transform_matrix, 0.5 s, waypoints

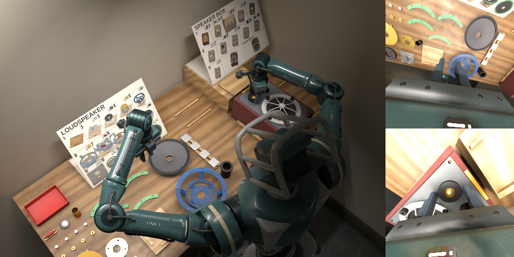R 527 -324 159, 0 1 -100, 95 -31 0, 66. L 409 271 312, 1 0 -100, 25 -97 0, 26. Base. Camera -270 497 1430, 50 -31 -81, -53 -85 0
right matrix: 0.308 0.951 0.004 0.527 0.951 -0.308 0.010 -0.324 0.010 0.001 -1.000 0.159; gripper: 0.066
left matrix: 0.968 0.250 0.009 0.409 0.250 -0.968 -0.001 0.271 0.008 0.003 -1.000 0.312; gripper: 0.026
base: 0.000 0.000 0.000

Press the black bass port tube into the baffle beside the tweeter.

right matrix: 0.266 0.964 0.004 0.519 0.964 -0.266 0.009 -0.313 0.009 0.001 -1.000 0.179
left matrix: 0.968 0.250 0.008 0.409 0.250 -0.968 -0.001 0.271 0.008 0.003 -1.000 0.311
